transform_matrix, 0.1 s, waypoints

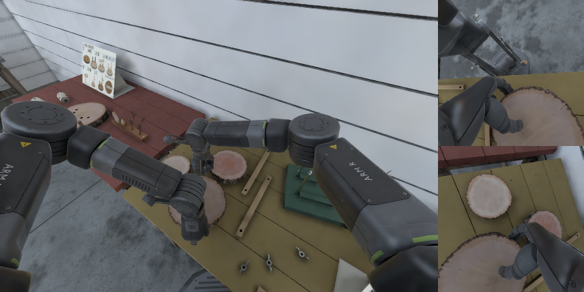R 440 61 107, -56 4 -83, 82 -6 -56, 67, tips 15 6 124, 23 87 125, 6 88 125, -10 40 66, -21 39 60. L 289 73 102, 56 -3 -83, 83 -5 56, 66, tips 15 -7 124, 24 -88 125, 6 -88 125, -10 -40 66, -21 -39 60. Base. Camera 73 -2 685, 68 -3 -73, -4 -100 0
right matrix: 0.071 0.824 -0.562 0.440 0.997 -0.059 0.039 0.061 -0.002 -0.563 -0.826 0.107; gripper: 0.067; thumb: 0.015 0.006 0.124; index: 0.023 0.087 0.125; middle: 0.006 0.088 0.125; ring: -0.010 0.040 0.066; little: -0.021 0.039 0.060
left matrix: 0.060 0.828 0.558 0.289 0.998 -0.049 -0.035 0.073 -0.001 0.559 -0.829 0.102; gripper: 0.066; thumb: 0.015 -0.007 0.124; index: 0.024 -0.088 0.125; middle: 0.006 -0.088 0.125; ring: -0.010 -0.040 0.066; little: -0.021 -0.039 0.060
base: 0.000 0.000 0.000

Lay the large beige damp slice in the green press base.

right matrix: 0.059 0.810 -0.584 0.439 0.998 -0.048 0.035 0.041 0.000 -0.585 -0.811 0.126; gripper: 0.052; thumb: 0.015 0.007 0.124; index: 0.022 0.071 0.124; middle: 0.006 0.070 0.122; ring: -0.010 0.040 0.067; little: -0.021 0.039 0.058
left matrix: 0.063 0.800 0.597 0.308 0.998 -0.045 -0.045 0.053 -0.009 0.599 -0.801 0.132; gripper: 0.051; index: 0.022 -0.069 0.124; middle: 0.006 -0.069 0.122; ring: -0.010 -0.041 0.065; little: -0.021 -0.039 0.059
